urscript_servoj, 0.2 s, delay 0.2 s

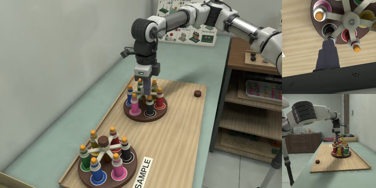R joints 33 102 -84 105 -76 92 -114, 688 174 133, -1 0 -100, 14 -99 0, 0. Torso joints 522. Base. Camera 406 742 576, 39 -71 -58, -89 -45 -5
servoj([0.5743, 1.7864, -1.4652, 1.8389, -1.3297, 1.6138, -1.9984])
rq_move(255)
set_torso([0.522])
set_base([0.000, 0.000, 0.0000])

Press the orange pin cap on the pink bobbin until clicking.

servoj([0.4837, 1.7698, -1.5045, 1.6488, -1.3631, 1.6193, -2.1027])
set_base([0.000, 0.000, 0.0002])
